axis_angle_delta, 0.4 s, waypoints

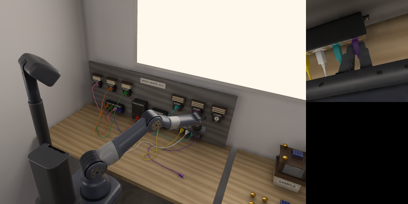R 725 -345 68, 48 -1 -88, -1 -100 1, 13. Base. Camera -567 -613 1037, 79 38 -49, 45 -89 4

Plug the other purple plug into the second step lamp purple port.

position: -0.3 0.0 0.3; rotation: 0.40 0.84 -0.36 0.1; gripper: 2.7
base: 0.0 0.0 0.0
